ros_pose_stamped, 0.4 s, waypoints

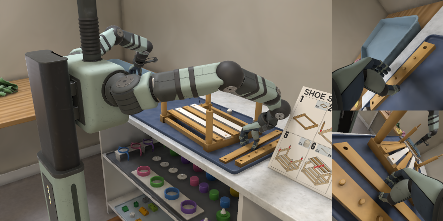R 495 -340 18, -5 1 -100, -6 100 1, 25, tips 13 21 104, 17 58 105, 3 59 104, -10 59 102. L 556 537 62, 2 -1 -100, -1 -100 0, 42, tips 12 -12 104, 17 -66 105, 4 -67 105, -10 -67 102. Base. Camera -427 -1072 634, 55 75 -38, 80 -60 -2
right_pose: {position: {x: 0.4946, y: -0.3404, z: 0.0178}, orientation: {x: 0.030, y: -0.999, z: -0.006, w: 0.026}}
right_gripper: {position: 0.0252}
right_thumb: {thumb_x: 0.0127, thumb_y: 0.0210, thumb_z: 0.1039}
right_index: {index_x: 0.0171, index_y: 0.0583, index_z: 0.1047}
right_middle: {middle_x: 0.0032, middle_y: 0.0592, middle_z: 0.1042}
right_ring: {ring_x: -0.0105, ring_y: 0.0588, ring_z: 0.1025}
left_pose: {position: {x: 0.5563, y: 0.5367, z: 0.0621}, orientation: {x: 1.000, y: -0.007, z: 0.008, w: 0.003}}
left_gripper: {position: 0.0421}
left_thumb: {thumb_x: 0.0124, thumb_y: -0.0119, thumb_z: 0.1044}
left_index: {index_x: 0.0174, index_y: -0.0663, index_z: 0.1052}
left_middle: {middle_x: 0.0036, middle_y: -0.0669, middle_z: 0.1054}
left_ring: {ring_x: -0.0102, ring_y: -0.0672, ring_z: 0.1025}
base: {forward: 0.0000, left: 0.0000, turn_left: 0.000}

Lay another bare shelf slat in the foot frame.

right_pose: {position: {x: 0.4941, y: -0.3403, z: 0.0278}, orientation: {x: 0.029, y: -0.999, z: -0.006, w: 0.027}}
right_gripper: {position: 0.0099}
right_thumb: {thumb_x: 0.0146, thumb_y: 0.0416, thumb_z: 0.0976}
right_index: {index_x: 0.0173, index_y: 0.0463, index_z: 0.1017}
right_middle: {middle_x: 0.0032, middle_y: 0.0550, middle_z: 0.1033}
right_ring: {ring_x: -0.0100, ring_y: 0.0550, ring_z: 0.1016}
left_pose: {position: {x: 0.5567, y: 0.5367, z: 0.0619}, orientation: {x: 1.000, y: -0.007, z: 0.008, w: 0.003}}
left_gripper: {position: 0.0425}
left_thumb: {thumb_x: 0.0121, thumb_y: -0.0125, thumb_z: 0.1044}
left_index: {index_x: 0.0173, index_y: -0.0664, index_z: 0.1052}
left_middle: {middle_x: 0.0036, middle_y: -0.0670, middle_z: 0.1050}
left_ring: {ring_x: -0.0102, ring_y: -0.0674, ring_z: 0.1025}
